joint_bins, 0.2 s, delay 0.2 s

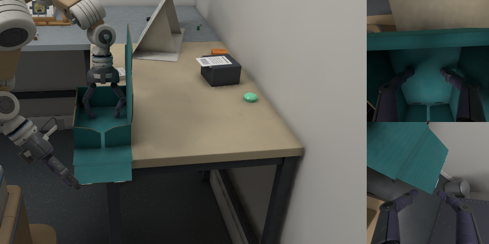R joints 121 -2 -137 140 -74 -32 -71, 385 -245 2, 59 -22 -78, 33 -81 48, 40, tips 0 -29 146, 0 28 147. L joints 109 -3 -114 63 -65 29 -21, 469 46 19, -1 -18 -98, 100 -2 -1, 54, tips 0 34 146, 0 -36 147. Torso joints 374. Base. Camera 479 -1021 636, 18 84 -52, 98 -18 5

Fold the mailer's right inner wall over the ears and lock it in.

141 161 136 135 144 128 104 81 128 128 128 128 128 128 128 128 128 128 128 128 128 127 128 130 127 128 128 128 128 128 128 128
